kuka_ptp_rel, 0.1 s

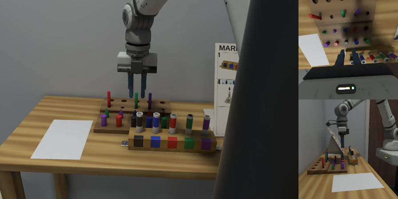R joints -23 28 97 0 55 26, 560 210 132, -1 -1 -100, -6 -100 1, 23. Torso joints 417. Base. Camera -177 219 463, 90 -6 -43, -4 -100 4

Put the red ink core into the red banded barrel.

PTP_REL {A1 -0.65, A2 2.92, A3 -4.88, A4 -0.01, A5 1.96, A6 0.65}
